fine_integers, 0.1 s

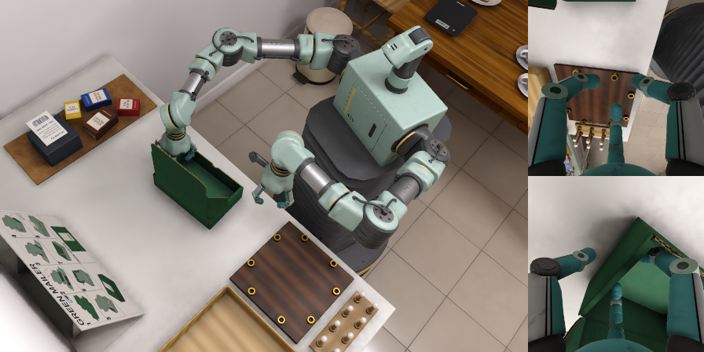R 623 -236 48, 4 2 -100, -42 91 0, 59, tips 0 -38 147, 32 19 146, -32 19 146. L 466 75 190, 8 4 -100, -62 -78 -8, 47, tips 0 31 146, 27 -16 147, -27 -16 147. Base. Camera 953 569 1489, -33 -38 -86, -86 50 11
62251,-23568,4822,-6606,30232,178,5908,0,-3752,14664,3240,1905,14628,-3249,1876,14600,46575,7474,18950,-29081,10180,-937,4688,0,3139,14647,2727,-1603,14686,-2707,-1569,14658,0,0,0

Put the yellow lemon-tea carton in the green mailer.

62247,-23593,6258,-6609,30231,179,5917,0,-3714,14668,3284,1910,14631,-3220,1887,14587,46568,7452,18949,-29078,10181,-936,4704,0,3184,14605,2695,-1624,14635,-2733,-1598,14667,-3,-1,3
